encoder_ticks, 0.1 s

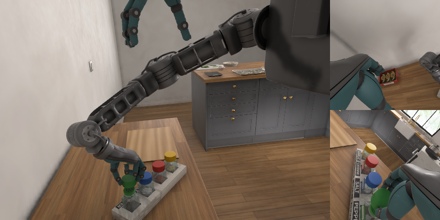R joints 63 30 -81 59 -89 106 31, 508 -260 137, 0 0 -100, -100 3 0, 39, tips 15 21 124, 24 75 125, 6 74 125, -10 43 56. L joints 111 14 -78 102 76 -100 85, 455 -59 573, 0 0 -100, -100 0 0, 96, tips 15 12 123, 21 -106 124, 4 -106 125, -13 -107 122. Torso joints 574. Base. Camera 639 349 591, -39 -85 -35, -90 43 -6
2765,2393,1129,2716,1038,3257,2397,39,15,21,124,24,75,125,6,74,125,-10,43,56,3312,2210,1155,3214,2917,905,3020,96,15,12,123,21,-106,124,4,-106,125,-13,-107,122,574,0,0,2048

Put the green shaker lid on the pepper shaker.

2767,2371,1119,2689,1024,3256,2365,24,17,47,117,22,61,122,6,61,121,-10,43,56,3312,2210,1155,3214,2917,906,3020,96,15,12,123,21,-106,124,4,-106,125,-13,-107,122,574,0,0,2048
